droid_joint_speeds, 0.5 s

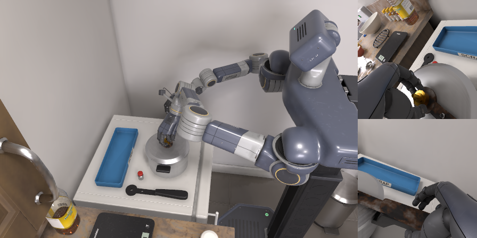R joints 79 70 -97 112 53 -43 48, 501 -229 1005, 17 35 -92, 98 -4 17, 44, tips 15 17 124, 24 76 126, 6 77 125, -10 40 66, -21 39 60. L joints -17 99 -115 60 85 -100 136, 505 -49 1013, 0 -1 -100, -48 -88 1, 21, tips 13 -29 124, 24 -65 125, 6 -64 125, -10 -43 56, -22 -41 51. Torso joints 638. Base. Camera 313 736 1894, 13 -72 -68, -99 -15 -2

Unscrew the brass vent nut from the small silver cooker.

[0.00, 0.00, 0.00, 0.01, 0.00, -0.01, 0.01, 0.54, 0.000, 0.000, 0.000, 0.000, 0.000, 0.000, 0.000, 0.000, 0.000, 0.000, 0.000, 0.000, 0.000, 0.000, 0.000, -0.21, -0.15, 0.05, -0.64, 0.23, -0.34, 0.40, 0.94, 0.005, 0.000, 0.000, 0.000, 0.000, 0.000, 0.000, 0.000, 0.000, 0.000, 0.000, 0.000, 0.000, 0.000, 0.000, -0.001, 0.000, 0.000, 0.000]
